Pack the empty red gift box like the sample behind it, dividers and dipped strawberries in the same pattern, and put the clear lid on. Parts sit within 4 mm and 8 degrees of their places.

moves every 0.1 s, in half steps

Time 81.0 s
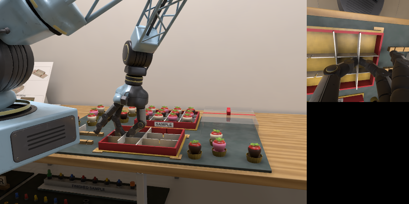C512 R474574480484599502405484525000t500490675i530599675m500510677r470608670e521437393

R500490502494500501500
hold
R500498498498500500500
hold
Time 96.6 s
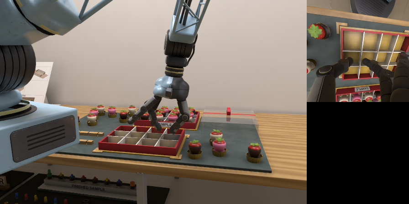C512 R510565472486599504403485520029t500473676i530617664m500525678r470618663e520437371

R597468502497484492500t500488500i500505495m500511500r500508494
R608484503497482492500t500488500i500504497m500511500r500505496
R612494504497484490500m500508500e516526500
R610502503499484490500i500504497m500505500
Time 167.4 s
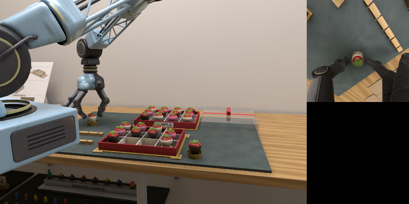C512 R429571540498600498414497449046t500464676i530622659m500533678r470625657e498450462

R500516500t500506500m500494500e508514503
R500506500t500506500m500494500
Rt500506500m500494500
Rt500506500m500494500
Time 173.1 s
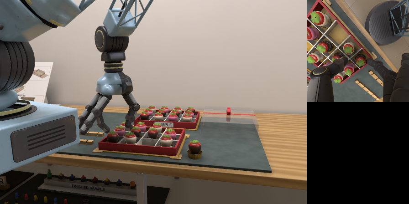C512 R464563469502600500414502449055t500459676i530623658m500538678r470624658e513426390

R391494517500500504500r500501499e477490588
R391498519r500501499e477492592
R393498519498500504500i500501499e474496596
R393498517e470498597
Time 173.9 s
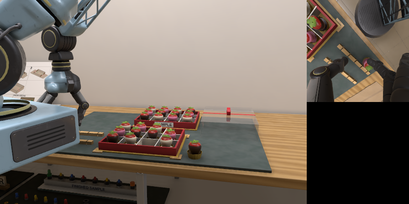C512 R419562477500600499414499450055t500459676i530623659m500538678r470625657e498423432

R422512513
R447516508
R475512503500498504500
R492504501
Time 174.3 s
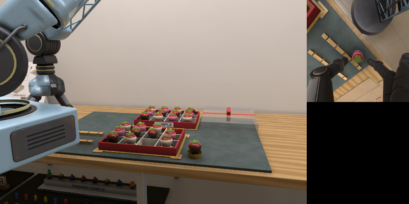C512 R406565480499600498414498449055t500459676i530623659m500538678r470625657e491424445

hold
R500500500500500500500
hold
R502500500
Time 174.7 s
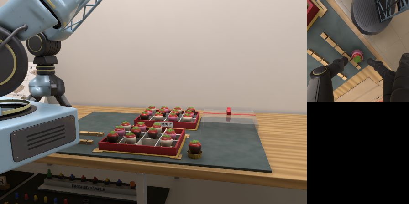C512 R406565480498600498414497449055t500459676i530623659m500538678r470625657e491425445

hold
hold
R500516500t500502500i500502498m500498500
R500530500t500505500m500494500e499518524
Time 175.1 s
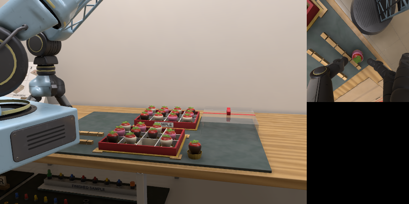C512 R406566480498600498414497449055t500459676i530623659m500538679r470625657e491425446

R500534500t500506500e501522526
R500528500t500506500m500494500e499518522
R500516500t500506500m500494500
Rt500506500m500494500
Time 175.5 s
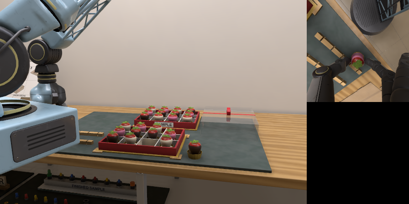C512 R406572480498600498414497449041t500466676i530622660m500530678r470625657e491429450

Rt500506500m500494500
Rt500506500m500494500
Rt500502499m500497499
Rt500504498i500500499m500492497r500496504
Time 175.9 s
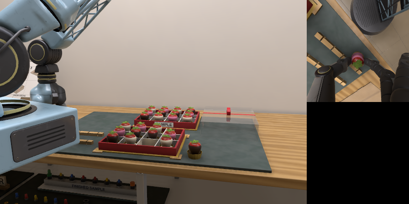C512 R406572480498600498414497449034t500470676i530622660m500527679r470625657e491429450

Ri500496503r500493506
Rt500506499i500495504m500492498r500493506
R500496500i500497503r500492506
R504478498i500499501r500492506
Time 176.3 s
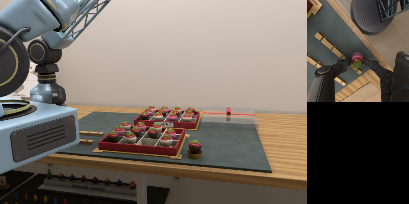C512 R406572480498600498414497449032t500471676i530614666m500526678r470616664e491429450

R514456498r500492505
R537448492i500499501m500492498r500493505e525468426
R558450489502500500500r500494504e537472408
R576458485r500494503e519454392
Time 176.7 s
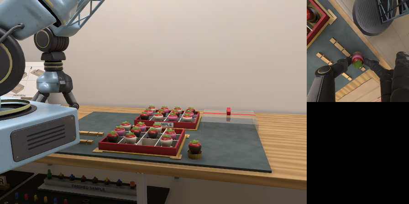C512 R416561478498600499414498449032t500471676i530613667m500526678r470607670e496422435

R587468482500500498500r500497502e485430389
R595478481r500497501e458420394
R599484484500502498500e447424403
R601488482500502498500e466450413
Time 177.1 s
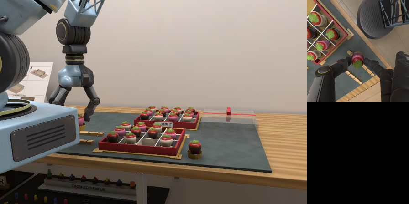C512 R436557474499600500414499449032t500471676i530613667m500526678r470603672e490407412

R601490482500500496500
R603494482
R603494482
R601494482
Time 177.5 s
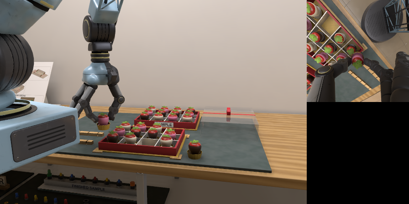C512 R458555470499600500414499449032t500471676i530613667m500526678r470603672e492406395

R601496482500500496500
R601500482e520514438
R601504482500500496500e523520442
R599512482e526522453
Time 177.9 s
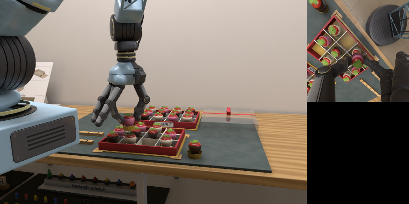C512 R480555465501600500414501449032t500471676i530613667m500526678r470603672e497410381

R590524485502502496500e528524467
R568532488
R535538494
R512530499
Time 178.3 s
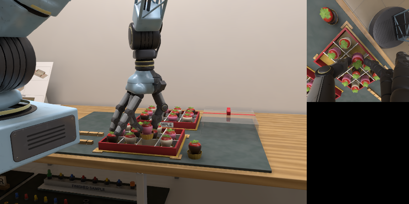C512 R492562463501600501414502450032t500471676i530613667m500526678r470603672e503416376

hold
hold
hold
R500500500
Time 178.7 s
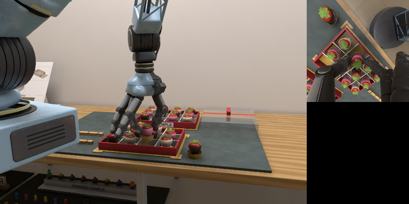C512 R492563463502600501414502450032t500471676i530613667m500526678r470603672e504416377

hold
hold
hold
R500520500498498500500
R502540500
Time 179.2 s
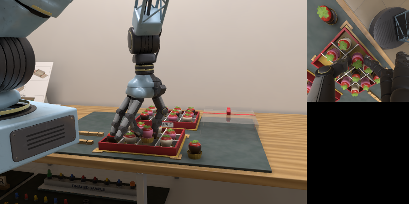C512 R492566463502600500414502449032t500471676i530613667m500526678r470603672e505417379

R502542500
R500528500500500498500
R498512498
hold
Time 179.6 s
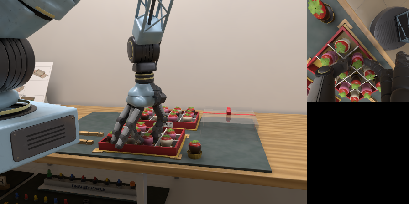C512 R492571463503600500414503449032t500471676i530613667m500526678r470603672e508420383

hold
hold
R500502502t500503499m500494499
Rt500501500m500498500
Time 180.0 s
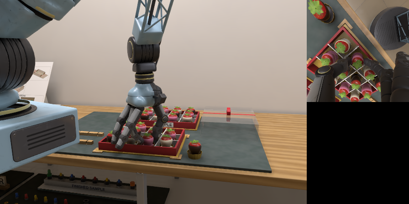C512 R492571463503600500414503449032t500471676i530613667m500526678r470603672e508420383

Rt500499500m500501500
hold
Rt500499500m500501500
Rt500499500m500501500
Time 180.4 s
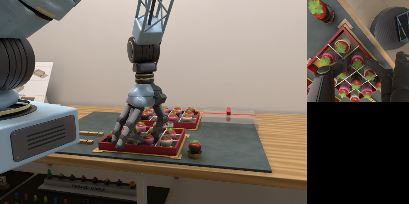C512 R492571463503600500414503449035t500469676i530613667m500527679r470603672e508420383

R500496500t500497500m500503500
R500490500t500493499i500504497m500507499r500507496
R500476500t500491499i500508494m500509499r500513492e490492481
R504462497500504500500m500508500r500516489
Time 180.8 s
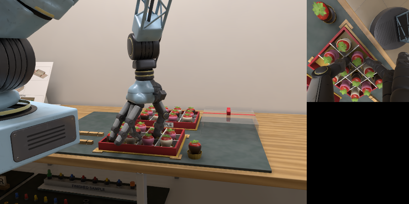C512 R492568463503600500414503449049t500462676i530617664m500535678r470612667e507419382

R528462487500512502500t500496500i500505495m500505500r500512491
R551470482500522502500i500505496r500509493
R572482474500528504500i500505496
R582490470500532504500r500504497e504508452
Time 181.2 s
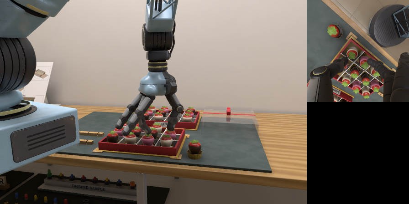C512 R504562458501600500407501464055t500460676i530621660m500538678r470623658e503416373

R585496466500534504500i500505496e507514457
R584500468498534502500e508514465
R582504470498534502500
R576508471500532502500i500502498
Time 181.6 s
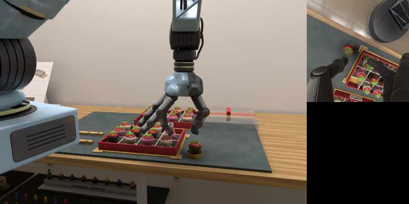C512 R522562451498600499401498489055t500460676i530623659m500538678r470625657e505420364

R557514477500524500500
R536516486500514500500
R517512494500506500500
hold
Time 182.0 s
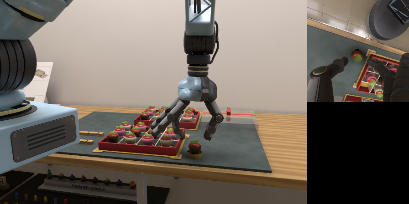C512 R529565448497600500400497499055t500460676i530623659m500538678r470625657e507422362

hold
hold
hold
hold
R498516500t500503500i500502498m500497500
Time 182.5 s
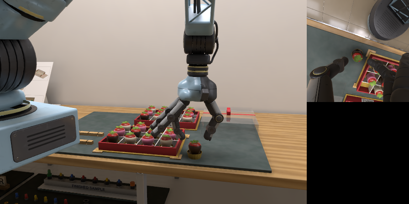C512 R529565448497600500400497498055t500460676i530623659m500538678r470625657e507422362

R498532500t500505500m500495500
R498536502500502500500
R500528500t500505500m500495500
R500516500t500505500m500495500
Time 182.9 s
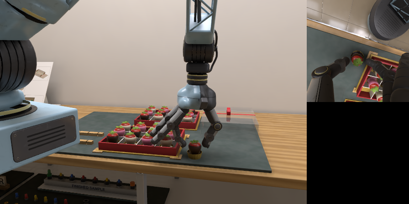C512 R528571448497600500400497499045t500464676i530622659m500533678r470625657e510425364

R500506500t500505500m500495500
Rt500505500m500495500
Rt500505500m500495500
Rt500505500m500495500
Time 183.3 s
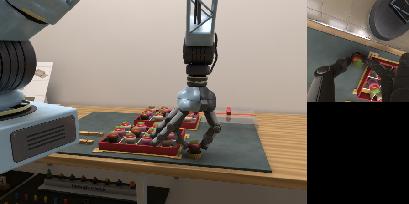C512 R528572448498600500400498499035t500470676i530622659m500528678r470625657e511425365

Rt500501500m500498500
Rt500503499i500499500m500494498r500497502
Ri500496503m500493498r500493506
R500496502t500505499i500495504m500492498r500493506
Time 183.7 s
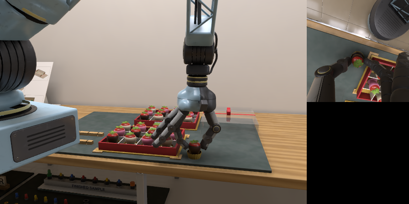C512 R528572448497600500400497499033t500470676i530616665m500526678r470620661e511425365

R498476504500506498500i500497502r500492506e489488495
R497454510500514498500i500499501r500492506
R491446521500524500500r500492506
R487448537498532500500i500502499r500492505
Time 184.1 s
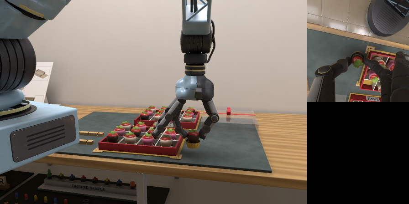C512 R527563451498600500401498512032t500471676i530613667m500526678r470611668e506421365

R486460549498534498500
R484472552500536498500
R482482552500536500500r500496502
R482488552500536500500i500499501
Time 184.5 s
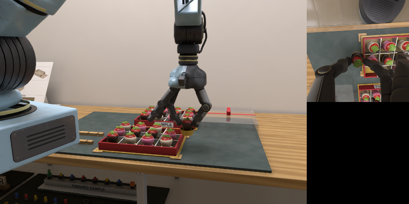C512 R524557463499600500408499538031t500471676i530613667m500525678r470605671e502415375

R481492556498536498500e493490556
R481496556498536498500
R483498554500536498500
R481498554500536498500
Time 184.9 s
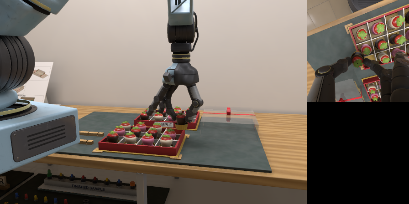C512 R520557475501600499422501562031t500471676i530611668m500525678r470603672e501413387

R479500554500536500500
R481504556500536500500
R484510552498536498500
R484518546498532498500
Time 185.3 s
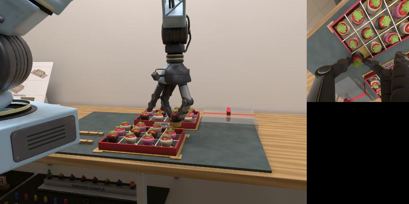C512 R516558486501600498441502581031t500471676i530611668m500525678r470603672e499413400

R488526535500524500500
R494530517500514500500e513518526
R499518506500506500500
R500506500
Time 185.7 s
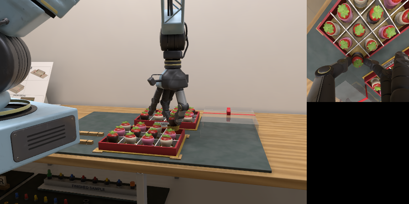C512 R515563490501600497449503586031t500471676i530611668m500525678r470603672e501416407

hold
hold
hold
R500520500
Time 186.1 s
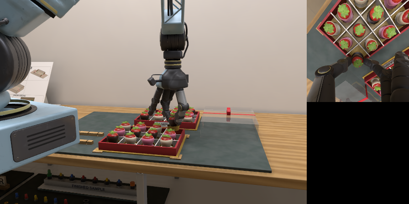C512 R515563490501600498449502586031t500471676i530611668m500525678r470603672e501416407

R500540500
R500540502
R500526500502500498500
R498512498
